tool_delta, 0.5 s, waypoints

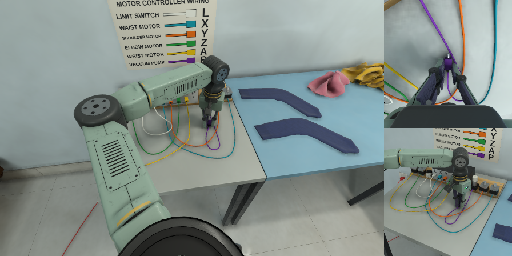R 73 565 527, 0 100 0, 97 0 -26, 15. Camera 587, 0 75 66, 100 0 0

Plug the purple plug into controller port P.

R542447465500499466485
